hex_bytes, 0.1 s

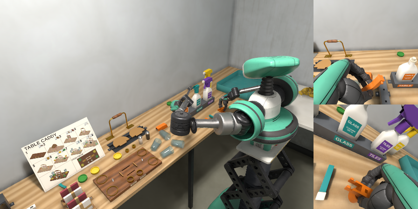R 471 1029 1539, 0 100 0, -40 0 92, 19, tips 15 27 124, 24 60 126, 6 62 125, -10 40 63, -21 40 57. L 97 847 1296, 26 84 47, 87 0 -48, 9, tips 15 -31 124, 24 -55 126, 6 -56 125, -10 -43 56, -22 -42 51. Base. Camera 1100, -4 52 85, 100 7 0

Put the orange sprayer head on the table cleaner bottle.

8C685F74B7FE7FD7C9F428008008008008008008008008008017FF7F17F87F37F7800800800800800800FFF800800800800800800800800800800800800800800800800800800
